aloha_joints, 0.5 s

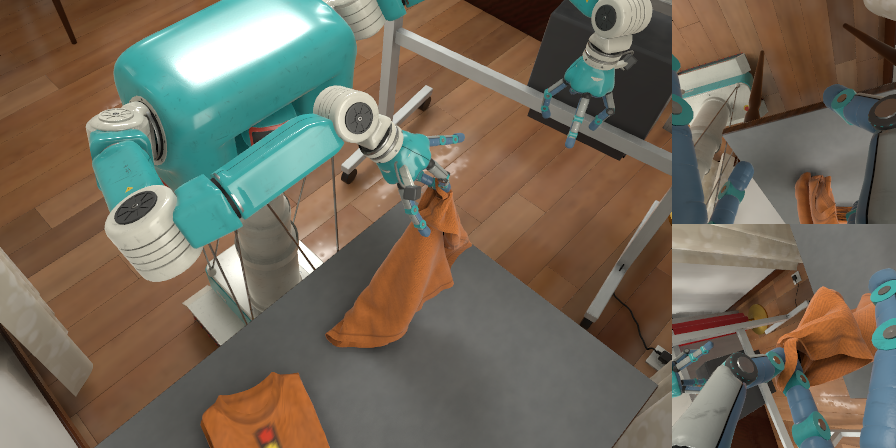R joints 107 43 -65 102 -96 64 75, 481 38 1140, 47 52 -71, -80 -8 -59, 0, tips 0 -3 123, 75 0 122, 0 4 127, -84 0 118. L joints 115 81 -109 82 -56 84 47, 493 415 1044, 1 -15 -99, 87 48 -6, 73, tips 0 43 123, 90 0 114, 0 -43 123, -90 0 114. Torso joints 382. Base. Camera 800 -471 1841, -43 39 -81, 68 74 0
[2.015, 1.409, -1.905, 1.437, -0.982, 1.470, 0.818, 0.58, 0.000, 0.043, 0.123, 0.090, 0.000, 0.114, 0.000, -0.043, 0.123, -0.090, 0.000, 0.114, 1.870, 0.749, -1.142, 1.786, -1.673, 1.121, 1.308, 0.00, 0.000, -0.003, 0.123, 0.075, 0.000, 0.122, 0.000, 0.004, 0.127, -0.084, 0.000, 0.118, 0.382, 0.000, 0.000, 0.000]

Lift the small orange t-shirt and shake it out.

[2.015, 1.410, -1.906, 1.437, -0.982, 1.470, 0.818, 0.58, 0.000, 0.043, 0.123, 0.094, 0.000, 0.110, 0.000, -0.043, 0.124, -0.094, 0.000, 0.110, 1.873, 0.759, -1.132, 1.784, -1.658, 1.127, 1.288, 0.00, 0.000, 0.028, 0.094, 0.076, 0.000, 0.122, 0.000, -0.047, 0.073, -0.085, 0.000, 0.118, 0.382, 0.000, 0.000, 0.000]
